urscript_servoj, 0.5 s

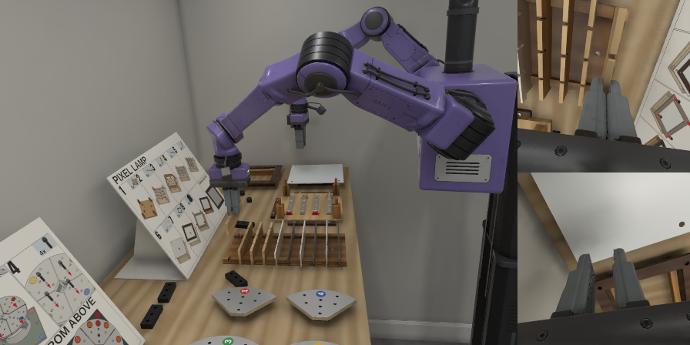R joints 143 19 0 94 -5 -58 18, 531 -340 131, 0 0 -100, 0 100 0, 23. L joints 126 24 31 84 -27 -69 -32, 573 223 112, 0 0 -100, 99 17 0, 5. Torso joints 778. Base. Camera 169 1060 531, 34 -88 -33, -94 -33 -8
servoj([2.5007, 0.3350, 0.0075, 1.6424, -0.0894, -1.0067, 0.3055]) # right
rq_move(192) # right
servoj([2.2063, 0.4225, 0.5381, 1.4721, -0.4765, -1.2119, -0.5513]) # left
rq_move(241) # left
set_torso([0.778])
set_base([0.000, 0.000, 0.0000])

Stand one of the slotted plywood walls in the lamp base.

servoj([2.5030, 0.3347, 0.0071, 1.6447, -0.0898, -1.0058, 0.3058]) # right
servoj([2.2416, 0.1846, 0.6487, 1.4917, -0.3767, -1.2244, -0.3319]) # left
rq_move(255) # left
set_base([0.000, 0.000, 0.0001])
